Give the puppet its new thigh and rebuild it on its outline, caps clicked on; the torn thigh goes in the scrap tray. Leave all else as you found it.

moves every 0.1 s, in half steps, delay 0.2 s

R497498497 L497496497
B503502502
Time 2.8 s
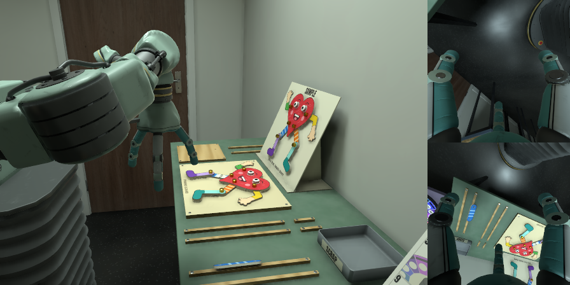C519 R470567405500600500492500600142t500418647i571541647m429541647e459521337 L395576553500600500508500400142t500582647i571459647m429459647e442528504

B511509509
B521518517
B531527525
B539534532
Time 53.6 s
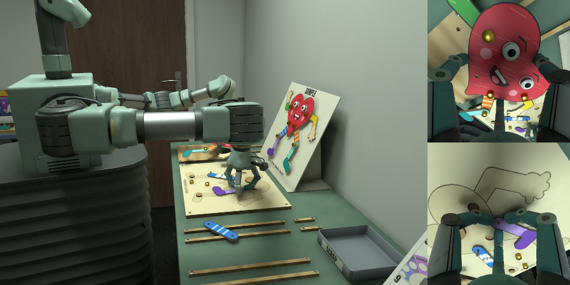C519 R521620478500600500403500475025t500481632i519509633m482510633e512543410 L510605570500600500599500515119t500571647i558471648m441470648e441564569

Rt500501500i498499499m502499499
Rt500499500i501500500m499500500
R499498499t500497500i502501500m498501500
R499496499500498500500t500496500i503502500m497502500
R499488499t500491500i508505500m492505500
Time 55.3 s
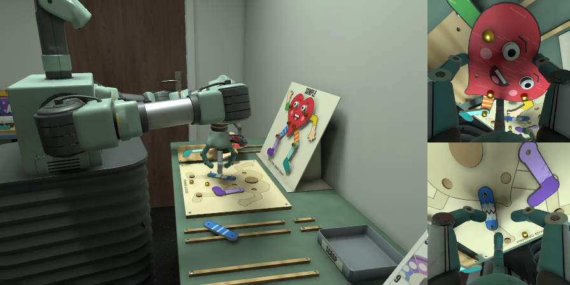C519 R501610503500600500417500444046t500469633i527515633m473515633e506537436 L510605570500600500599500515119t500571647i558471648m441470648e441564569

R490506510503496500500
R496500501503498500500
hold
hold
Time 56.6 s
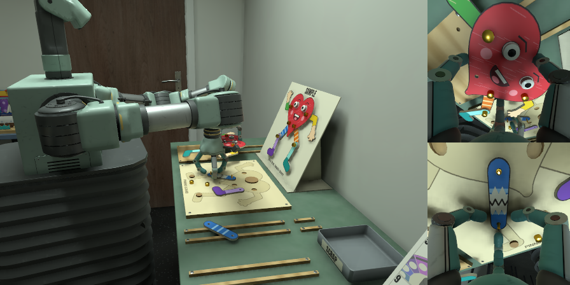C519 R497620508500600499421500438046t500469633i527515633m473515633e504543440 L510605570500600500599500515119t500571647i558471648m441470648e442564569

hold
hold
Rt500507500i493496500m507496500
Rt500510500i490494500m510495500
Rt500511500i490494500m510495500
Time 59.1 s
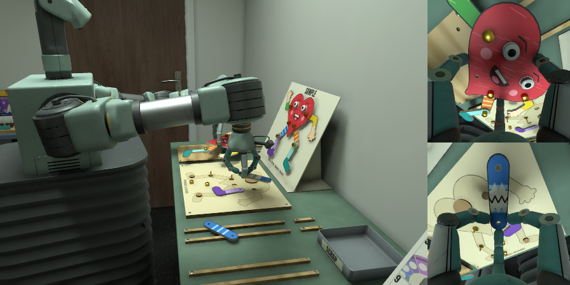C519 R524604474505600500415505447029t500476632i520512632m484510630e512530408 L510605570500600500599500515119t500571647i558471648m441470648e441564569

R586494387500510494500
R586496387500510494500t500505498
R586496387500510494500
R585498389500510494500i496494497
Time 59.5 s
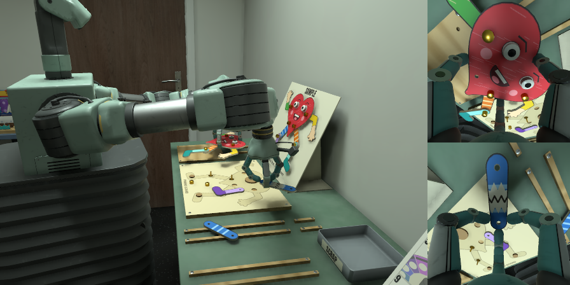C519 R539603456508600500413507452029t500476632i520512632m484509630e511529392 L510605569500600500599500515119t500571647i558471648m441470648e441564569

R583498387500510494500t500505497
R583500387500510494500 Lt501484502m512510501
R583502387500510494500
R585504389500510494500
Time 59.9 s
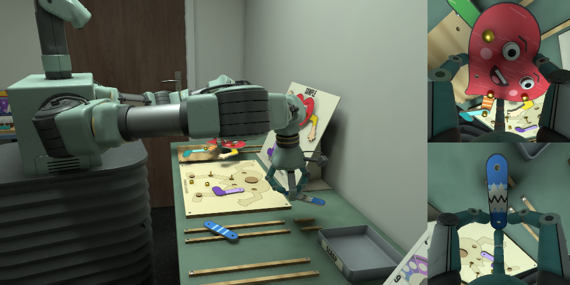C519 R553603437511599500410510457029t500476632i521512632m484509630e509530380 L510605569500600500599500515119t500571647i558471648m441470648e441564569

R585506389500510494500t500506497i495493496m501499500
R585510389502510493500
R582514388502510493500
R575520398502510493500
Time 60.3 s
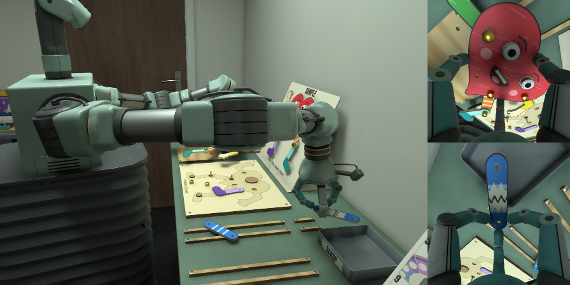C519 R568604419513599500408512462028t500476632i521512632m484509630e508533372 L510605569500600500599500515119t500571647i558471648m441471648e441564569

R564526413500508494500
R545524439
R524516467500504497500
hold
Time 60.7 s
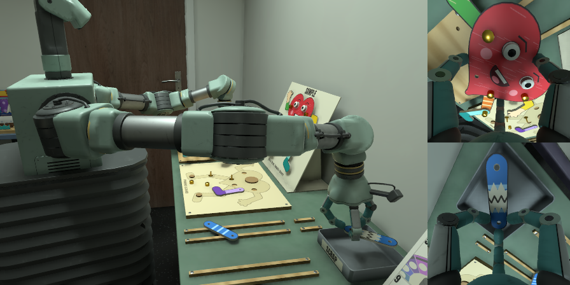C519 R580608403516599500407515467028t500476632i521512632m484509630e508537371 L510605569500600500599500515119t500571647i558471648m441471648e441564569

hold
hold
hold
R497496500
hold
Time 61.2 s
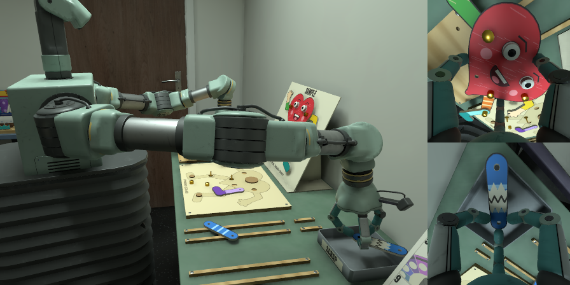C519 R583610400517599500407516468028t500476632i521512632m484509630e508539372 L510605569500600500599500515119t500571647i558471648m441471648e441564569

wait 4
R494496503
hold
R494496503
hold
hold
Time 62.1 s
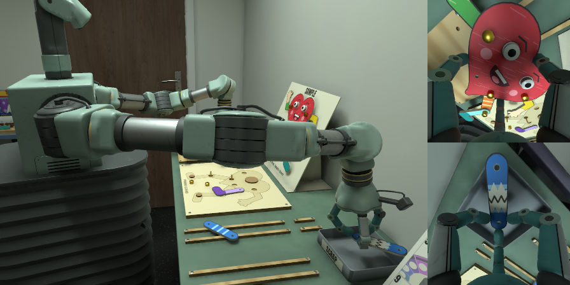C519 R582610400517599500407516468028t500476632i521512632m484509630e508539372 L510605569500600500599500515119t500571647i558471648m441471648e441564569

hold
R497510500
R497524500
R496540501
R497544503
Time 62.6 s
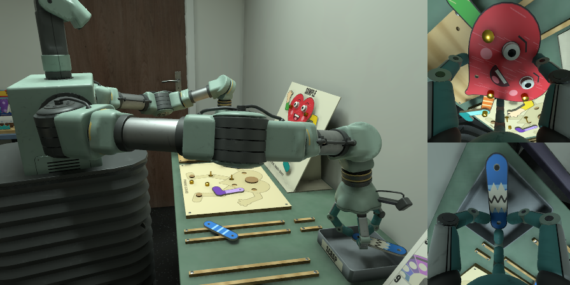C519 R582611400517599500407516468028t500476632i521512632m484509630e508539372 L510605569500600500599500515119t500571647i558471648m441471648e441564569

R497542503500498500500
R497536503
R496522501
hold
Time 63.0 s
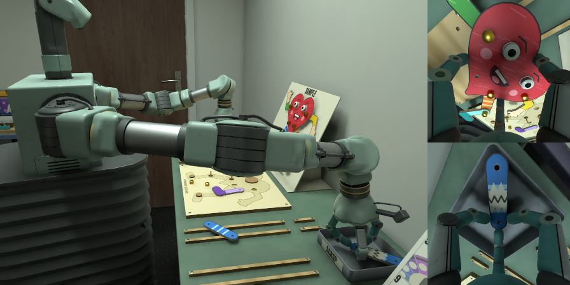C519 R583618400517599500407516468028t500476632i521512632m484509630e509544373 L510605569500600500599500515119t500571647i558471648m441471648e441564569

Ri495492496m500499500
hold
hold
Rt500503498i497496498m500501500
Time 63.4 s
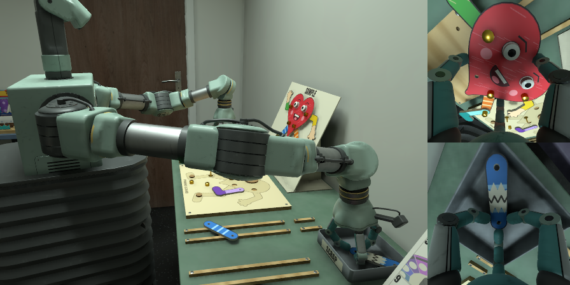C519 R582620401517599500407516468028t500476632i521512632m484509631e509545373 L510605569500600500599500515119t500571647i558471648m441471648e441564569

Rt500499500i499500500
Rt500498500i501501500m499501500
Rt500497500i503502500m497501500
Rt500496500i504502500m494503501
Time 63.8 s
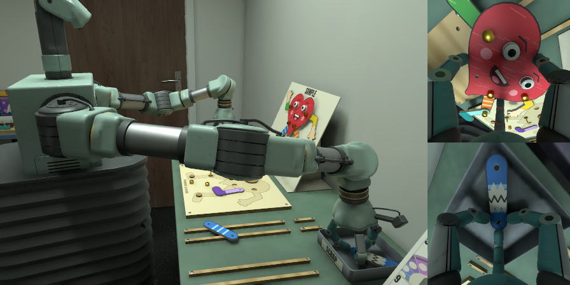C519 R582620400517599500407516468029t500475632i521512632m484509631e509545373 L510605569500600500599500515119t500571647i558471648m441471648e441564569

R497494500499498499500m494504501
R497480500499500499500m495503501
R497466500m497502501
R497452500500502500500
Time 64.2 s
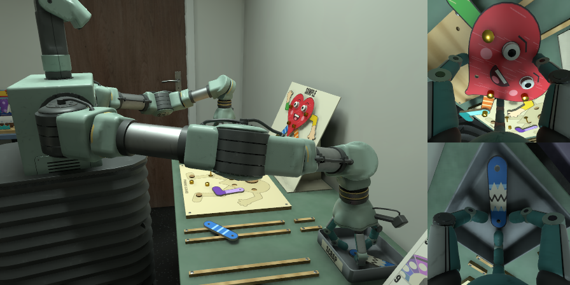C519 R583620400517599500407516467038t500471632i524514632m478513631e509545373 L510605569500600500599500515119t500571647i558471648m441471648e441564569

R493448501m499501501
R470452506503510503500
R443458512504522504500t500501500
R416470518505534506500
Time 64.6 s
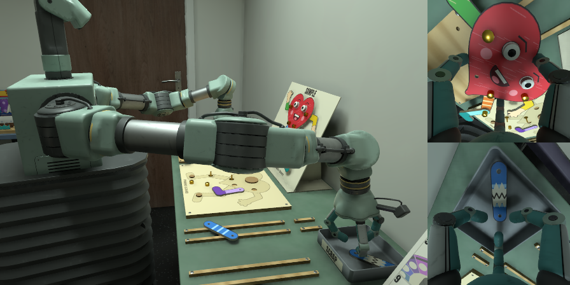C519 R582613401517599500406516469041t500471632i524514632m476514632e508541371 L510605569500600500599500515119t500571647i558471648m441471648e441564569

R399478520505540506500
R390484523505544509500
R386488524505544509500
R387492526505546509500
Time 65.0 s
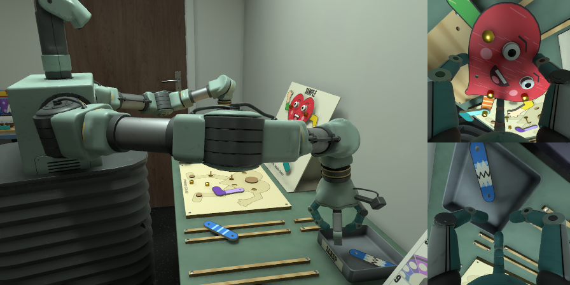C519 R569609403515599500402514486040t500472632i524514632m476514633e505537364 L510605569500600500599500515119t500571647i558471648m441471648e441564569

R387494526505546509500
R386496524505546509500
R386496524504546510500
R386500524504546510500
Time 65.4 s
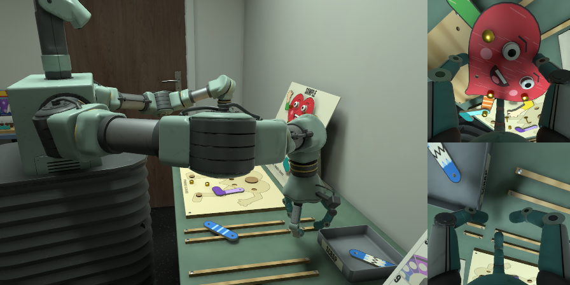C519 R548608408509600500402509515040t500472632i524514632m476514633e500536354 L510605569500600500599500515119t500571647i558471648m441471648e442564569

R386502524504546510500
R387504526503546509500
R387506526503546509500e496510493
R393510523501544510500e499510496
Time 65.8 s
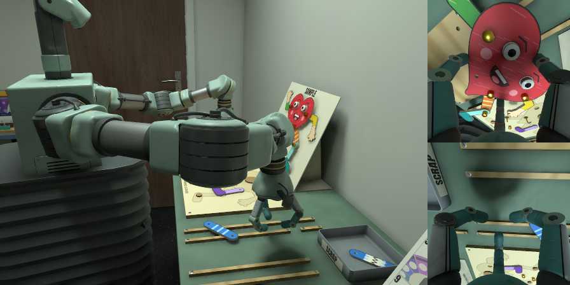C519 R532609412505600500407505538040t500472632i524514632m476514633e497537350 L510605569500600500599500515119t500571647i558471648m441471648e442564569

R402514520501540510500e501512501
R423518517501532507500
R443522512500524506500
R467514509500514503500
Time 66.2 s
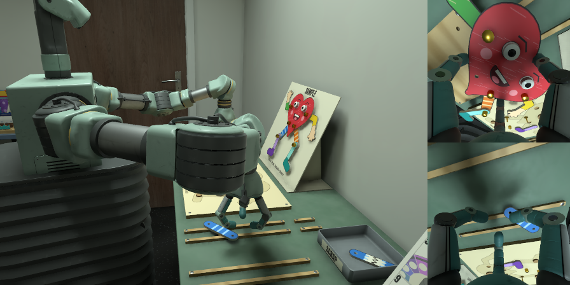C519 R515611415500600500419500559040t500472632i524514632m476514633e496538349 L510605569500600500599500515119t500571647i558471648m441471648e442564569

R484506504
R493500501
hold
hold
